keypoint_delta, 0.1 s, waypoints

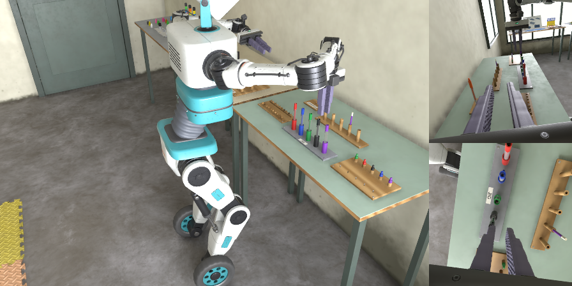R 394 724 1337, 1 100 0, 88 -1 48, 20. L 224 647 1840, 51 24 -83, -85 0 -52, 26. Base. Camera 890, -2 54 84, 100 4 0

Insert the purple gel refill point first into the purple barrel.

R594496545500499498500499499 L499500500502500501501500502 B500500500
